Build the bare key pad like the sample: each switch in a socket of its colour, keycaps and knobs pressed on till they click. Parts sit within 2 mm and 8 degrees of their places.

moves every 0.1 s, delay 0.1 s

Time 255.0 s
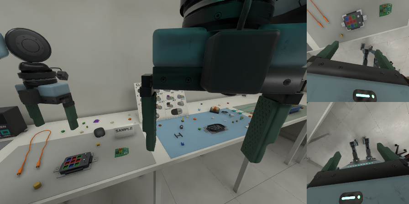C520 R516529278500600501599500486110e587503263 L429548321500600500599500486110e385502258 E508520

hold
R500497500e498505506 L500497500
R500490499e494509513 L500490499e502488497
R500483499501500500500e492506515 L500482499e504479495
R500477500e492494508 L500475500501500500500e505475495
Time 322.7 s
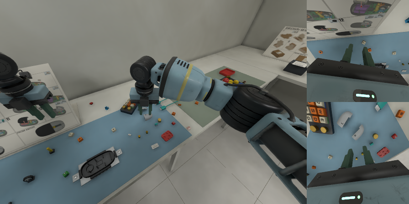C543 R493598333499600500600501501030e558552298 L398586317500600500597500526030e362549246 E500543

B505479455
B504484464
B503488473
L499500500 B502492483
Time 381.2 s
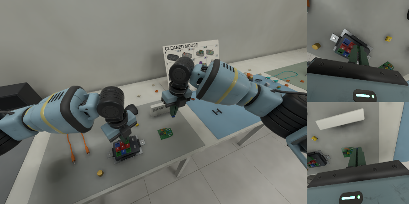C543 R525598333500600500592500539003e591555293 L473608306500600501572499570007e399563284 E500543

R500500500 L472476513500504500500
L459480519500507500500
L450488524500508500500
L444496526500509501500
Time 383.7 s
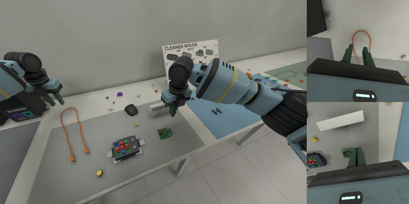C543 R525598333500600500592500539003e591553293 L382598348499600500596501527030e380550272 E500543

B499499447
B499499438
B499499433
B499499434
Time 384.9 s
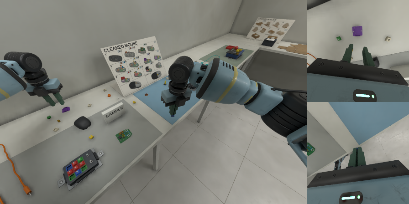C543 R525598333500600500592500539003e591554294 L382598348499600500596501527030e380550271 E500543

hold
R500500500 L489500499
L478500497
L470500496
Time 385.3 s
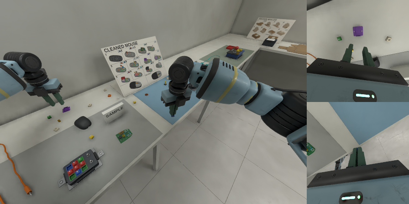C543 R525598333500600500592500539003e591553293 L382598348499600500596501526030e380550271 E500543

L467500496
L472500497
L480500498
L489500499
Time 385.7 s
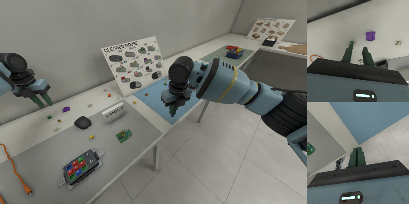C543 R525598333500600500592500539003e591553294 L368598346500600500596500527030e379549270 E500543

hold
L500500500500499500500
hold
hold
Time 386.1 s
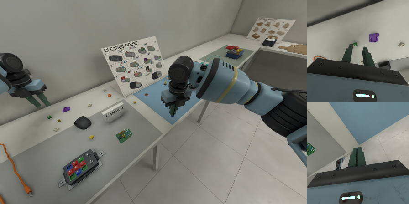C543 R525598333500600500592500539003e591553293 L365598346500600500596500527030e379549270 E500543

L499514495500497500500
L498528490500494500500
L498534490500492500500
L499532493500493500500
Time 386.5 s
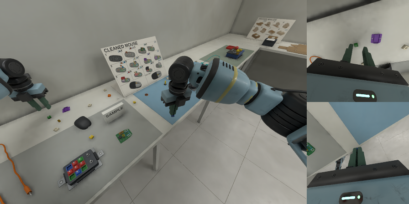C543 R525598333500600500592500539003e591553293 L364604344500600500595500532030e377552267 E500543

L500527496500496500500e498508497
L499521499
L499511500
hold
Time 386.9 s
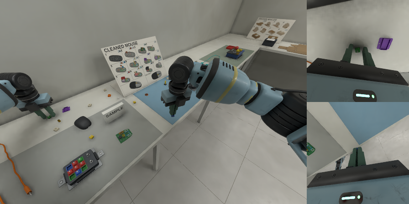C543 R525598333500600500592500539003e591553293 L364615342499600500592501538030e376556266 E500543

hold
hold
hold
L500496499499500501495
L500489499
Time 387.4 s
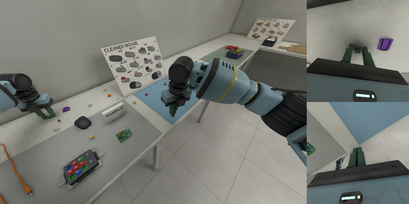C543 R525598333500600500592500539003e591553294 L364616342500600500592500538029e376556266 E500543

L500489500500500500500
hold
hold
L500500500500500500493
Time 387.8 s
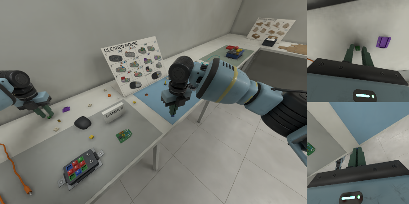C543 R525598333500600500592500539003e591553294 L364612342500600500592500538025e375555265 E500543

hold
L500500500500500500493
hold
L500500500500500500496
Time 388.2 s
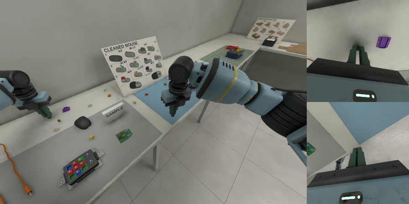C543 R525598333500600500592500539003e591553294 L364612342500600500592500538011e375555265 E500543

hold
L500500500500500500497
hold
hold
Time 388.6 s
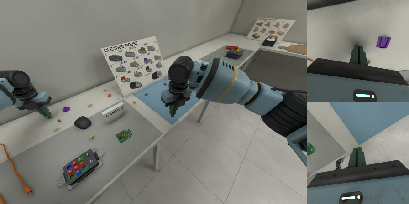C543 R525598333500600500592500539003e591553294 L364612341500600500592500538003e375555265 E500543

R487500493 L501487500
R473500486 L504474499500501500500
R462500479 L513468494500508500500
R454500474 L526470488500515500500
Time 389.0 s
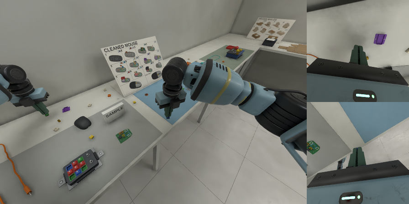C543 R519598330500600500592500539003e587554294 L365607341500600500593500538002e375553265 E500543

R448500471 L539481482500517500500
R445500470e457499505 L549492478499518499500e489497484
R450500473e459497503 L553499476499518499500e492498488
R458500477e464498501 L554501476499518499500e495500492
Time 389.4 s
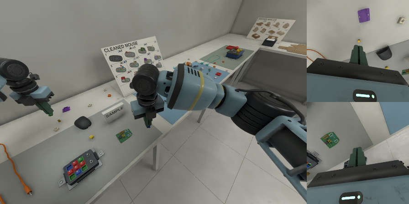C543 R494598317500600501592499539003e571555297 L384598333499600500599501511002e370551258 E500543

R468501482 L555501476499518499500
R476500488 L554501476499519499500
R487500494 L548501478499519499500
R496500498499499500500 L541501481499518499500
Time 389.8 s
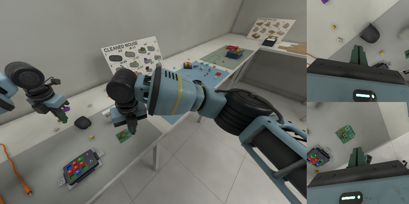C543 R481598310500600501592500539003e558554297 L406598322499600500598501483002e368551256 E500543

L533501486500515500500
R501500500 L523501490500511500500
L512500495500506499500
hold
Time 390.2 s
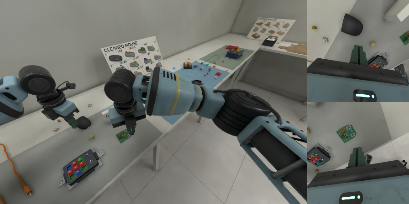C543 R481598309500600500592500540003e557554297 L419598317499600500593501463002e370552258 E500543

hold
hold
hold
B500499503
B501498511
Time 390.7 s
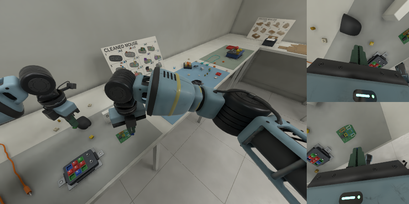C543 R481598309500600500592500540003e557554297 L419598317500600500593500463002e370553258 E500543

B502495522
B504493534
B505490545
B506488554
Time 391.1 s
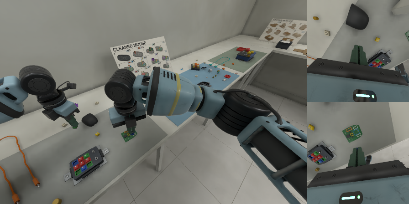C543 R481598309500600500592500540003e558554295 L419598317500600500593500463002e371553260 E500543

B506487561
B507486568
B508485573
B508484576
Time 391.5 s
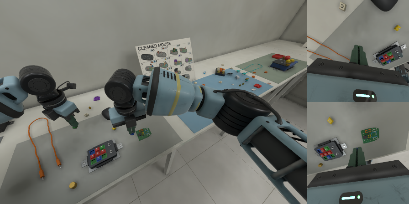C543 R481598309500600500592500540003e559554295 L419598317500600500593500463002e371553262 E500543

B508483577
B508483576
B508484574
B508486569
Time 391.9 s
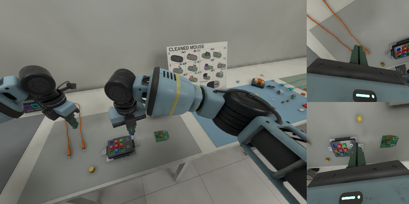C543 R481598309500600500592500540003e557554297 L419598317500600500593500463002e370553258 E500543

B507487563
B506488555
B505490546
L500500500499500501500 B504492535
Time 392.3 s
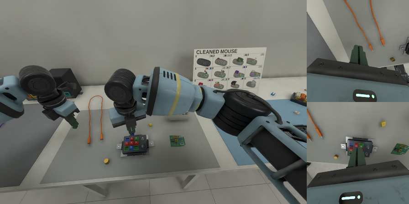C543 R481598309500600500592500540003e558554295 L419598317500600500593500463002e370553260 E500543

B502495524
L500500500500500500500 B501498513
hold
hold
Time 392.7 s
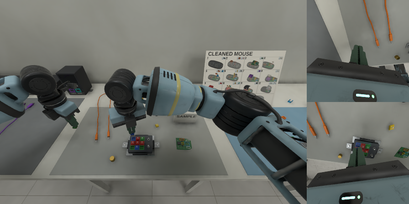C543 R481598309500600500592500540003e557554297 L419598317499600500593501463002e370553259 E500543

hold
hold
hold
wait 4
R500513500
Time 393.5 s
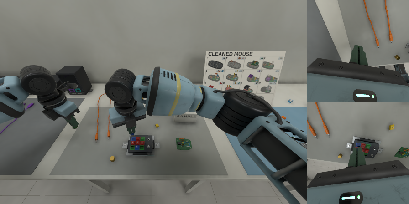C543 R481598309500600500592500540003e557554297 L419598317499600500593500463002e370553258 E500543

R500525499
R501523499
R500513500
R500506500
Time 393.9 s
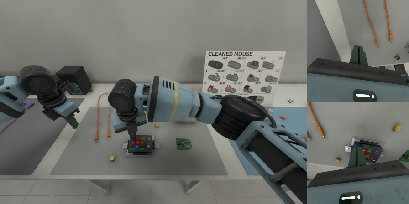C543 R481606309500600500592500540003e557558296 L419598317499600500593500463002e370553258 E500543

hold
hold
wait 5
R500500500501500501500
R500502500
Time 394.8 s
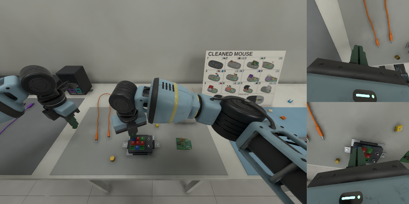C543 R481607309500600500592500540003e557559296 L419598317499600500593500463002e370553258 E500543

R500504500
hold
hold
R500501500
hold
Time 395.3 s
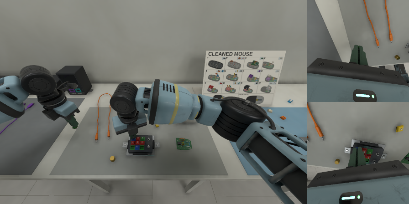C543 R481608309499600501592500540003e558560296 L419598317499600500593500463002e370553258 E500543

hold
hold
R500502500
R500503500
hold
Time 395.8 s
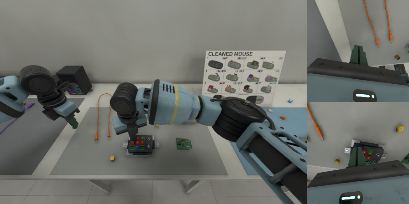C543 R481608309499600501592500540003e558560296 L419598317499600500593500463002e370553258 E500543

hold
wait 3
R500502500500500500510
R500502500500500500506
hold
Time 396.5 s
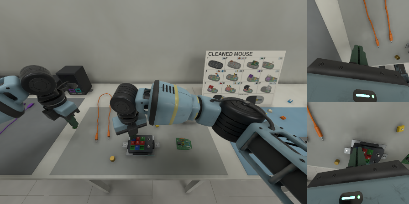C543 R481609309499600501592500540008e558561296 L419598317499600500593500463002e370553258 E500543

hold
R503494501 L506500498
R509483501 L517500495
R521475501500501500523 L530500492
